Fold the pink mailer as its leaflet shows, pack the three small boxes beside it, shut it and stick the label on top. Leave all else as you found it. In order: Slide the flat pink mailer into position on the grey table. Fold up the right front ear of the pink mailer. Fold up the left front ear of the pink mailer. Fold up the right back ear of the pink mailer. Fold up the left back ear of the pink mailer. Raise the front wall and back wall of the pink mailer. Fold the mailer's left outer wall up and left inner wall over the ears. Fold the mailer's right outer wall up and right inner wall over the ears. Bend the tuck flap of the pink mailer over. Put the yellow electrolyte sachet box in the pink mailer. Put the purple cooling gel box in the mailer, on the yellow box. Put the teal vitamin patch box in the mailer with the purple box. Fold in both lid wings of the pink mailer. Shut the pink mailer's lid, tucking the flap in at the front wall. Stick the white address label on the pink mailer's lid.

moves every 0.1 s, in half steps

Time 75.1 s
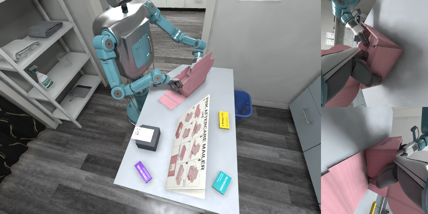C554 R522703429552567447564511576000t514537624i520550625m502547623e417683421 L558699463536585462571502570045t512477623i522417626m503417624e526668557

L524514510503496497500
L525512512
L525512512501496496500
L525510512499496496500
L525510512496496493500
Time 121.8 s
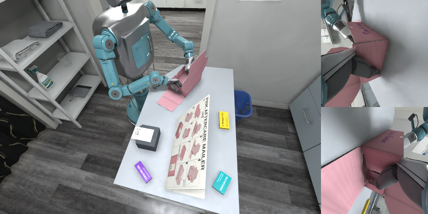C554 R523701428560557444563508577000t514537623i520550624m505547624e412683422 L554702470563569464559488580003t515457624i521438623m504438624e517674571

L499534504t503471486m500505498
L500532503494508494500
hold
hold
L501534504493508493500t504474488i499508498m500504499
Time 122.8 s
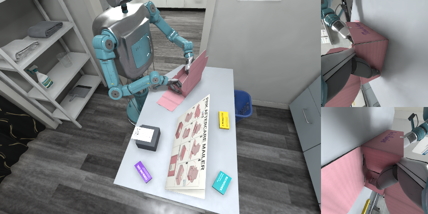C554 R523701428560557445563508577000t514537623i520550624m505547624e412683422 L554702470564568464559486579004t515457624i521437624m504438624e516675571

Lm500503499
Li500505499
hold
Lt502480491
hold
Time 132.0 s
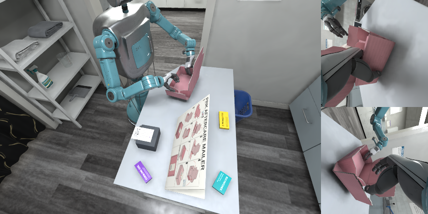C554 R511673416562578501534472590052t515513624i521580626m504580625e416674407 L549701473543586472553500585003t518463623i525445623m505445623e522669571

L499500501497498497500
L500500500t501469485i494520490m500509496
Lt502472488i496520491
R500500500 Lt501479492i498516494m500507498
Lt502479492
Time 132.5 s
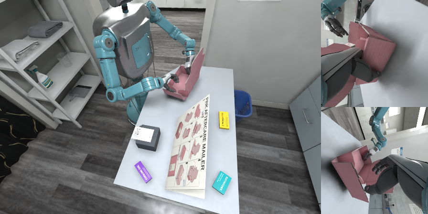C554 R511673416562578502533471590052t515513624i521580626m504580625e415674407 L549701473544586472553500585004t516464624i522446624m505445623e522670572

Lt502478491
hold
hold
L499502501
hold
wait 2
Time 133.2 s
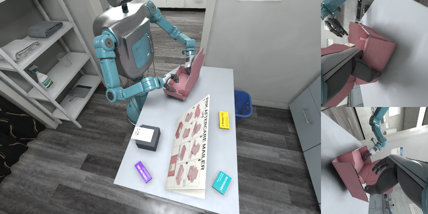C554 R511673416562578502533471590052t515513624i521580626m504580625e415674407 L549702473544586472553500585004t516464624i522446624m505445624e522670572

R482504464506496500500 L499504501496500487500
R466510427510490499500 L497508503491498476500
R456518414513488499500 L494510503489498472500e467522523
R460528424513490496500 L494510503491500473500t504474489i498517491m500507496
R480540459510492496500 L496510504491500476500t504471486i498519489m500508495
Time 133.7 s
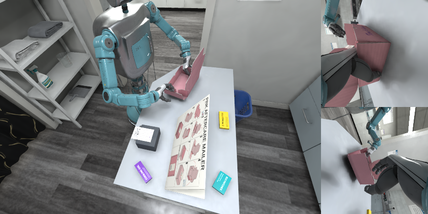C554 R502678399564576515525462589052t515513624i521580626m504580625e412671403 L549702473560572466552497585003t517464624i519446624m505446624e516673576

R500548497507496499500 L496512504493500481500t505468484i499521488m500509494
R523534533504498501500 L499516504496500487500i501520489m500509495
R540512556501500504500 Lt503466483i501517492m500507497
R545500567501500504500
R543498567
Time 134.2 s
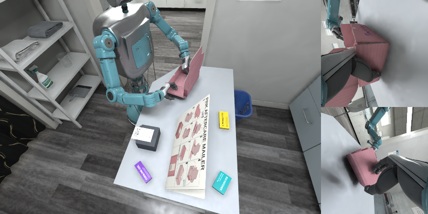C554 R509683411562576518524459588052t515513624i521580625m504580625e416674408 L548702473563570466551495586003t515464624i517446623m504446624e514674577

R540508562506498500500
R539518554510494496500
R534520550506494494500
R533518549500498494500
R529516544494502497500e514516531
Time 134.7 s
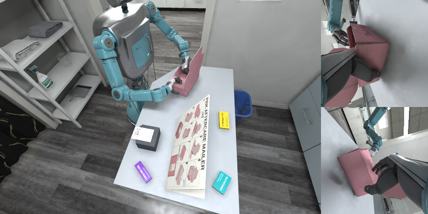C554 R519687426564573523520455587052t515513624i521581625m504580625e422678414 L548702473563570466551495586003t515464624i517446623m504446624e514674577

R525516540489506500500
R516514529479514507500
R510512519470522512500
R505510511464524515500
R504510510464524515500
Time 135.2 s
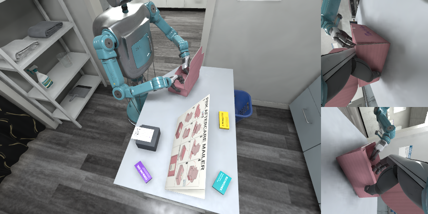C554 R522690431559581494537480591052t515513624i521581625m504580625e422680418 L548702473563570466551495586003t515464624i517446623m504445624e514674577

R507510507466526516500
R508512506469524516500
R510524496481516515500i500499500
R510536487496506513500
R507528487503502509500
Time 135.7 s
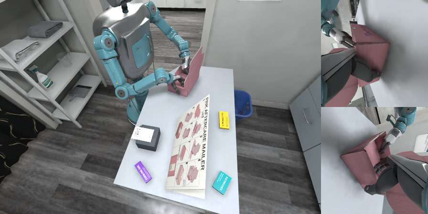C554 R523696429546585473551500586052t515513624i521581625m504580625e426680419 L548702473563570467551495586003t515464624i517446623m504445624e514674577

Ri500498500
R501502499500500500500
hold
R501504499t500503500i500499500m500498500
R503508497t500505500i501500500m500495500
R503514497500500503500i501500500
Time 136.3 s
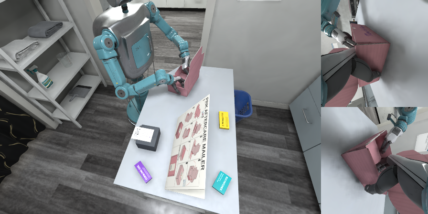C554 R523697429545585473551500586048t515516624i521581625m504577625e426680419 L548702473563570466551495586003t515464624i517446623m504445624e514674577

R503518497t500504500i500499500m500495500
R504518496501498501500t500504500i500499500m500495500
R501514496501498501500t500504500m500501500
R500508494t500504500
R500508497500500503500t500504500m500502500
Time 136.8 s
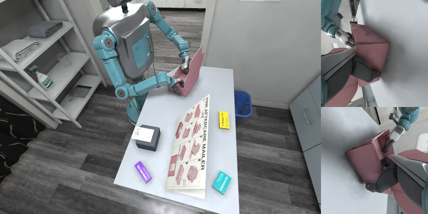C554 R523700428544586475550500587042t515521624i521581625m504576625e426680419 L548702473563570466551495586003t515464624i517446623m504445624e514674577

R500508497t500504500e503504506
R500506497t500504500
R500506497501500501500t500504500
R499504496t500505499i500495500m500498500
Rt502519494i499485498m500493498
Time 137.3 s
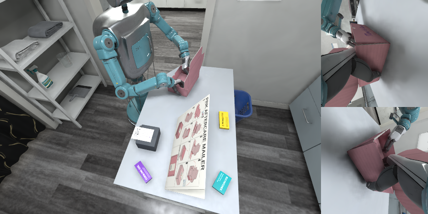C554 R523701428543587475550500587038t515526624i521581625m504577625e426680419 L548702473563570466551495586003t515464624i517446623m504445624e514674577

R499502496499502499500t503531488i499476495m500488496
R497500494t504532487i499476495m500487497
R499498499499500499500t504531487i500480495m500490498
R500496500
R501496499497500497500t503530487i500481495m500491498
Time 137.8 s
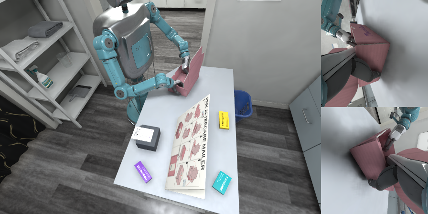C554 R522701426544586474551500586016t516536622i521567624m504566623e424681419 L548702473563570466551495586003t515464624i517446623m504445624e514674577

R500496500t503530487i500482495m500490498
R500498503497498497500i500483495
R500498503497498494500t504528487i500484495m501491498
R500498506495498491500t504527487m501492498 L501516501
R500498506495500491500t504527487i499487496
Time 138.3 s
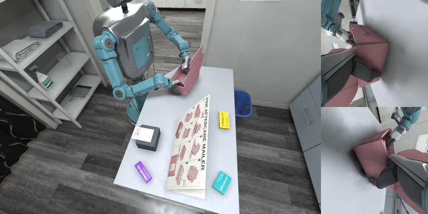C554 R521700425549582471551500586003t515542622i521560623m505561623e422681419 L548702473563570466551495586003t515464624i517446623m504446624e514674577

R500500506497500494500t504527486i499486495m500491497
Rt504528486m500490496
hold
hold
R501506504493498496500t503524488i499489496m500492496
R501510504487498493500t502520491i499491497m500493497
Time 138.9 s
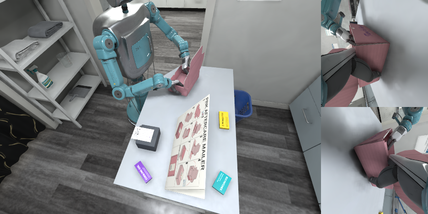C554 R521701425551580469550501586003t515542622i521560623m504560624e420682419 L548702473563570466551495586003t515464624i517446623m504446624e514674577

R501514504485498490500t502518492i500492498
R501514501483500491500t502516493i500493498m500494497
R500518500483500491500t502516494i500495499
R500524500483498491500
R499528499482498493500i500494498m501497499
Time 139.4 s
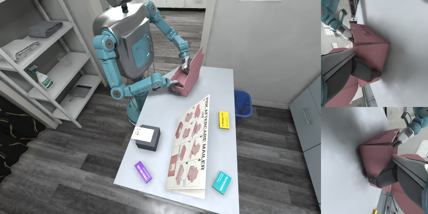C554 R521702425556572460551509586004t516540623i521560623m504559623e417683421 L548702473563570467550495586003t515464624i517446623m504445624e514675577

R497532497480498491500t501516493
R496532496
R497532494i500495498
Rt501515493
hold
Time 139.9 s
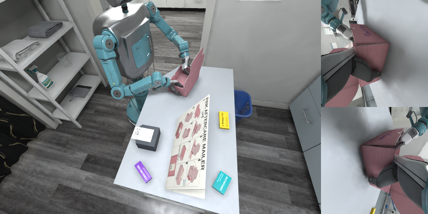C554 R522702425556569455551513585004t517540623i521560623m505559623e417683422 L548702473563571468550495586003t516464624i517446623m504445624e514675576

Ri500495499
hold
R496528496t500511496i500496500m500498500
R496522496t500504499i500499500m500499500
R497516497t500499500i500501500m500501500
R499508499t500499500i500502500
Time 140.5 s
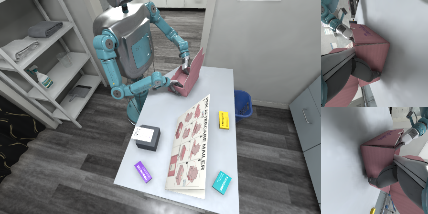C554 R522702425556569455551514585007t517538623i521560623m505560624e417683422 L548702473563570467550495586003t516464624i517446623m504445624e514675576

R500502500t500498500i500503500m500502500
R500494500495496491500t500498500i500503500m500503500
R497482503t500492500i500507500m500507500e490500504
R491462508t499488500i500509501m500507500e493500501 Lm501508495
R484440512t499489501i500508502m500506501e500496494
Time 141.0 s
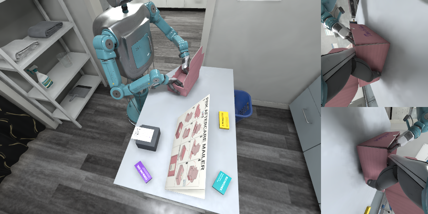C554 R520697426559566454550514585020t517532624i521568624m505566624e416683422 L548702473563570466551495586003t516464624i517446623m504446624e514674577

R470424515e502494487
R463410519501502499500t499496501i500500501e506492486
R466402519510510496500i500498500e521496496
R477398517519520493500m500501501e538498508
R491396517526528492500e562496518
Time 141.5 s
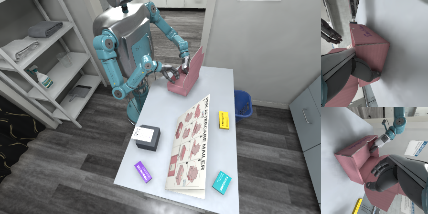C554 R512670431558568454559504581031t515524625i521570625m505570625e420682421 L548702473563569466551495586003t516464624i517446623m504446623e514674577

R503394517531534489500e582490519
R515400516536538488500e586474500
R527406513537540489500e584456478
R535414511538540488500e578444469
R541424511538542488500e573442472
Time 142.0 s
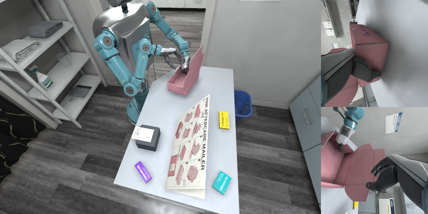C554 R517644435550577459582474551031t515524625i521570625m505570626e442674419 L548702473563569466551495586003t516464624i517446623m504446623e514674577

R546434511538542488500e565442479
R551440509538542485500e558440483
R555450508538542485500e551442484
R558458505538540485500e547442488
R562468504538540485500e541444491
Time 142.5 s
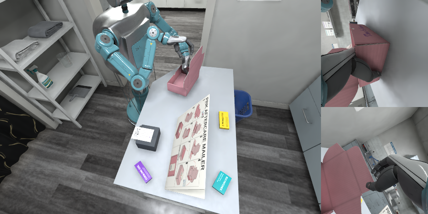C554 R531630437545584469588454504031t515524625i521570625m505570626e458657414 L548702473563569466551495586003t516464624i517446623m504446623e514674577

R564478503540540487500e537448495
R565494501540542487500e530456499
R561508500536538488500e523464503
R538510499521524491500e513482502
R516506499e503496500
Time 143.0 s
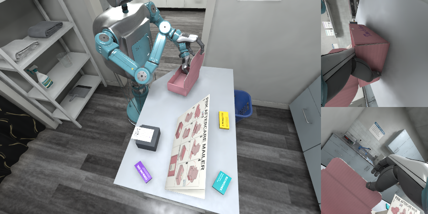C554 R544630438545587479579450465031t515524625i521570625m505570626e466647414 L548702473563569466551495586003t516464624i517446623m504446623e514674577

hold
R500500500
R503504500t500504499i500498500m500496499
R514518495501500504500t500506499i500496500m500494499e497494491
R524534491503498506500t500506500e493490484
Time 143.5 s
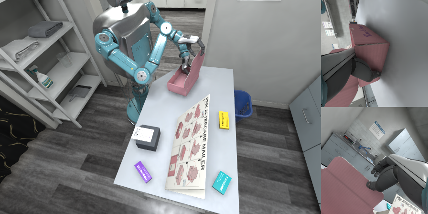C554 R546632437544587480580451464025t515527624i521568625m505566625e465646413 L548702473563570466551495586003t516464624i517446623m504446623e514674577

R519542493i500496500m500496500e488502487
R506542500501500501500t500497500i500496500m500496500
R499526501i500496500m500496500
Ri500496500m500496500 Lt502467483i503518491m501507497
Ri500496500m500496500
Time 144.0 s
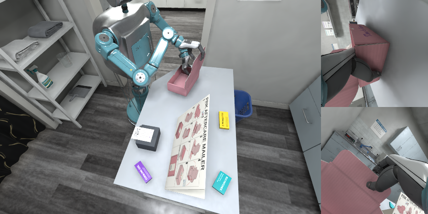C554 R547639437544588481580452464021t515525624i521562625m505560625e463648412 L548702473563570466551495586003t516464624i518446623m504445623e514674577

R503502500i500496500m500496500
Ri500495500m500496500
R501502501i500495500m500496500
R494502503497500494500i500495500m499496500
R486504508493500487500i500495500m499496500
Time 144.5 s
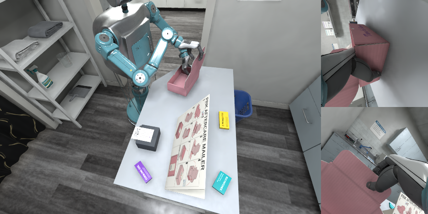C554 R547639437545587480579451464015t515525624i521556625m504555625e462649412 L548702473563570466551495586003t516464624i518446624m505445624e514674577

R473508515488500476500i500495500m500496500
R463510522485500464500t500505500i500498499m500499500e458554496
R461516523482500459500t501517496i499491496m501496498
R464522521480500456500t503530490i499483491m501492495
R469528519478500454500t504535485i498478488m501489494
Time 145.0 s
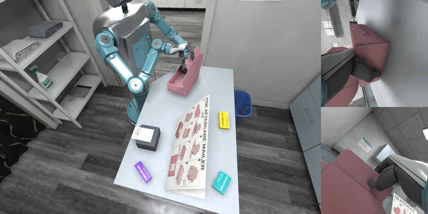C554 R538642442572561468556421475000t515533623i519549623m505548623e451661410 L548702473563570466551495586003t516464624i518446623m505445624e514674577

R474532516480500456500t504531486
R481538512480500456500i500480490m500492496e446534499
R490546507478500454500i498479489m499491495e453528501
R496556504478500454500t503527488m499490494e465524506
R503564503480500456500t503525489m498489494e480522514
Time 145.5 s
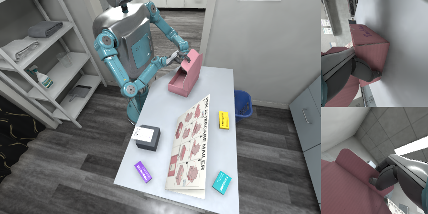C554 R534648444589523460521403490000t515538621i521550624m507550624e438670411 L548703473563571468550494586003t517464624i519446623m505446624e514674576

R508570500481498460500e497516520
R513566499482498467500i498478487m500487492e509512521
R511546500489500483500
R508530500497500497500t505529486i498481489m499489494
hold
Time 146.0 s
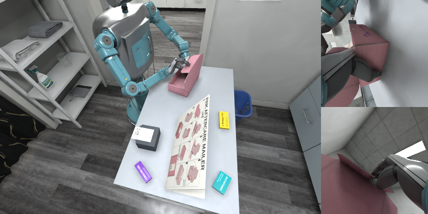C554 R534656444591493459493400503000t514537622i521549624m501553625e439673414 L548703473563571469550494587003t517464624i519446623m505446624e514675576

hold
hold
Rt504520492i499484492m504489495 L500504503t501474489i501514494m500506497
R506520500t501507498i499494498m501497499 L500496506t500491497i501505498m500502499
R504520501t499499500i501500500m499500500 L498482507t500501500i500499500m500499500
R500516503t499498500i501500499m498500499 L496468507492504491500t499501500
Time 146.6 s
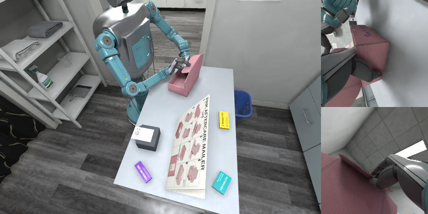C554 R534658445591494460495400502003t514537622i521555626m500557627e439673415 L548700474564569467551494586006t518466624i519444624m505444624e514674578

R486512505t500497500i501499498m499500498 L489452508t499502500i499499500m500498500
R470506512t500497500i500499498 L480440514t499502500i499499500m500498500
R456488518t500493500i500504499m500504498 L471428519t499506500i500494500m500494500
R449472519t501488501i500513499m501512499 L468426522t499511500i501485501m500488501
R464478512t501483502i500521500m503520499 L478452515t499511500i502484501m500488501
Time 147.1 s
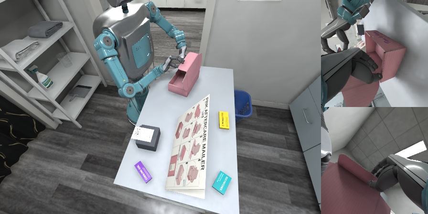C554 R524654449591496460497400501021t514528623i521564624m500564625e433675414 L542683479565567465551495586023t516473624i519434625m505435625e517671581

Rt501481502i499527499m502518500 Lt499507500i502490501m499490501
Rt501480501i499526498m502517500 L500500500t499503500
Rt500480500i500517500m502516501
Rt500480500i500513501m502518501
Rt500485500i500506502m501516500 Li501500500
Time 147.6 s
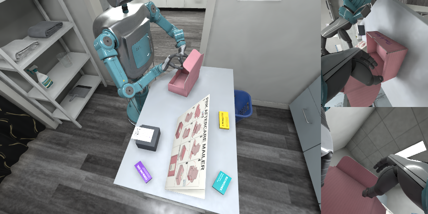C554 R524654449591496459497400501081t515498625i521595625m504593626e432675413 L541682479565567465551495586035t515479624i520428625m504428625e517670582

Rt500492500i500506501 B499499502
Rt500499500 B498497509
Rm500501500 B496493518
B494490527
B492487535
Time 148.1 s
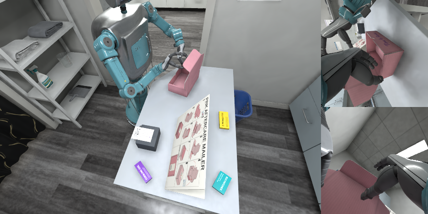C554 R524654454594496465497400501090t515494625i521600625m504599625e435675412 L540682485567567469546495589035t515479624i521428625m504428625e511670585

B490483543
B488480551
B487478557
B486476563
B486474568
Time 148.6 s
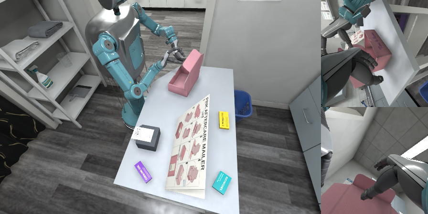C554 R523654469599496487496400500090t515494625i521600625m504599625e444675409 L532682502572567485525495597035t515479624i521428625m504428625e483670593

B485472572
B484471575
B483471577
B483470578
B483469579
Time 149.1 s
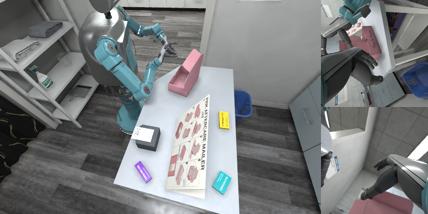C554 R516654488599496516496400499090t515494625i521600625m504599625e458675408 L514682523574567507495495600035t515479624i521428625m504428625e442670596

B484470578
B484471576
B485472573
B485473569
B486475564
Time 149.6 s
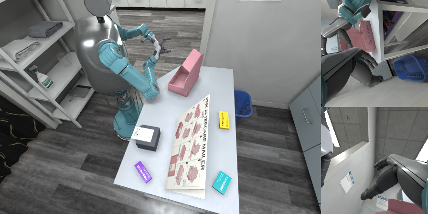C554 R505654504590496544497400498090t515494625i521600625m504599625e472675410 L493682536569567527467495594035t515479624i521428625m504428625e402670585

B487478558
B488480552
B490483545
B492486538
B493489530
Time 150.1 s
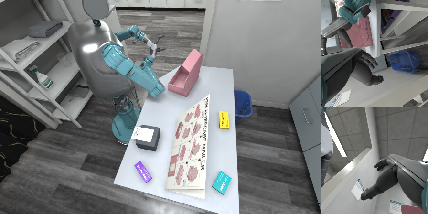C554 R496654511581496558497400498090t515494625i521600625m504599625e481675415 L479682542563567539452495587035t515479624i521428625m504428625e378670573

B495492521
B497496512
hold
hold
hold
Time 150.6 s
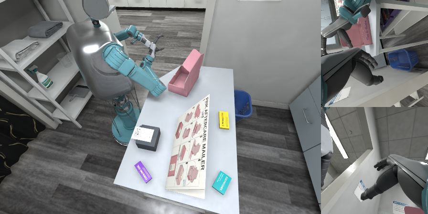C554 R493654513579496562497400498090t515494625i521600625m504599625e482675416 L475682543561567541448495585035t515479624i521428625m504428625e373670569

hold
E499500
E487492
E462476
E434459
E418448
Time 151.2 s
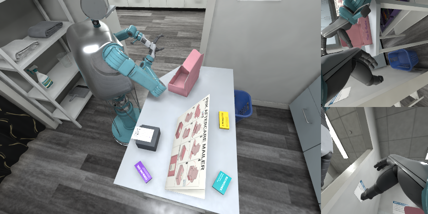C554 R493654513579496562497400498090t515494625i521600625m504599625e482675416 L475682543561567541448495585035t515479624i521428625m504428625e373670569

E423451
E447467
hold
hold
hold
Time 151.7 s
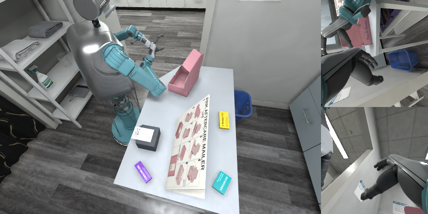C554 R493654513579496562497400498090t515494625i521600625m504599625e482675416 L475682543561567541448495585035t515479624i521428625m504428625e373670569

hold
hold
hold
R527456491497506506500
R557414482491510515500
R571404469490512519500e538466480
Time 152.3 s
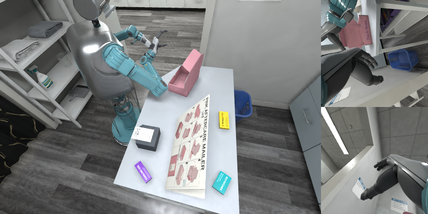C554 R501643511581505558504400502090t515494625i521600625m504599625e485673414 L475682543561567541448495585035t515479624i521428625m504428625e373670569

R574412459490514521500e540462478
R577424448488518523500e536460474
R580438438486518523500e535458466
R583452428486518525500e532456457
R585464421487520527500e529452451
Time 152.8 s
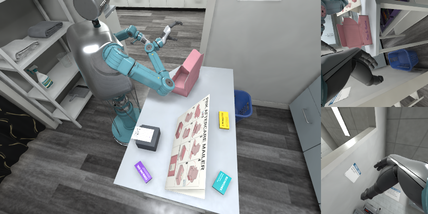C554 R523627494586529543527404511090t515494625i521600625m504599625e495661405 L475682543561567541448495585035t515479624i521428625m504428625e373670569

R582476416487520527500e523450444
R580488414487520527500e516450436
R578496410487520527500e509448433
R575502408485520528500e503448431
R573510406484520526500e497450432
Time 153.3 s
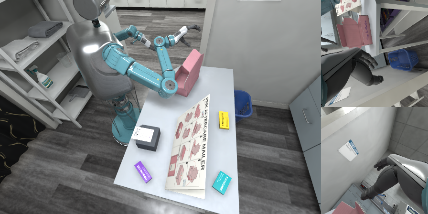C554 R544625469581555521553416516090t515494625i521600625m504599625e499647388 L475682543561567541448495585035t515479624i521428625m504428625e373670569

R573516406486520525500
R571520405487518527500
R567526405487518527500
R563530403486520525500
R561534406486520525500e482460458
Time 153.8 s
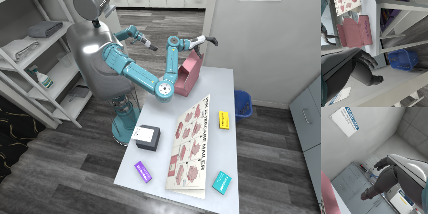C554 R562633442567575500574434514090t515494625i521600625m504599625e495636371 L475682543561567541448495585035t515479624i521428625m504428625e373670569

R561540404486518525500
R559542404486518525500
R555548404486518525500
R551550405486518525500
R547554405486520525500
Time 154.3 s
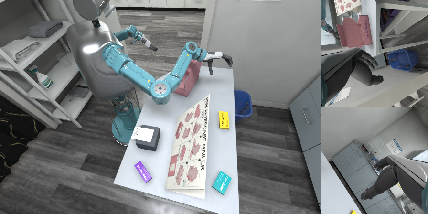C554 R576646415545587480589455507090t515494625i521600625m504599625e491629364 L475682543561567541448495585035t515479624i521428625m504428625e373670569

R545558405486518525500
R541562406484518526500
R537566406484518526500
R531570411486518525500
R525574411486520525500
